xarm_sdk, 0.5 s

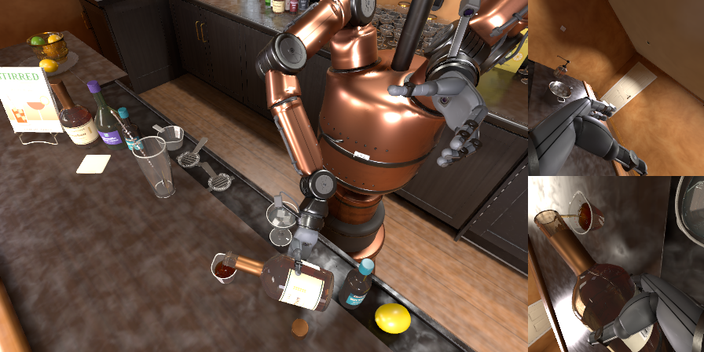R 614 154 87, 82 57 1, 10 -13 -99, 81, tips 12 -4 104, 17 96 100, 2 92 104, -11 93 101. L 518 234 500, 95 -31 5, -31 -94 16, 81, tips 13 10 103, 18 -89 104, 3 -89 105, -11 -90 102. Camera 854 306 708, -48 -48 -73, -70 71 0
right.set_servo_cartesian([613.6, 154.0, 86.8, -89.7, -9.7, -55.2])
right.set_gripper_position(850)
right.move_thumb(11.9, -4.4, 104.4)
right.move_index(17.0, 95.7, 100.3)
right.move_middle(2.3, 92.5, 104.4)
right.move_ring(-11.3, 93.1, 101.0)
left.set_servo_cartesian([518.1, 234.4, 500.3, 72.4, -80.2, 89.3])
left.set_gripper_position(850)
left.move_thumb(12.6, 10.3, 103.3)
left.move_index(17.8, -89.0, 104.3)
left.move_middle(3.4, -89.5, 105.3)
left.move_ring(-10.6, -90.1, 102.1)

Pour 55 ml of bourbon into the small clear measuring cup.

right.set_servo_cartesian([613.0, 153.8, 89.0, -89.6, -9.7, -55.2])
right.set_gripper_position(750)
right.move_thumb(14.1, 37.7, 103.0)
right.move_index(16.5, 67.9, 106.9)
right.move_middle(3.7, 71.3, 104.9)
right.move_ring(-10.5, 86.1, 103.1)
left.set_servo_cartesian([517.1, 234.1, 500.8, 72.1, -80.2, 89.6])
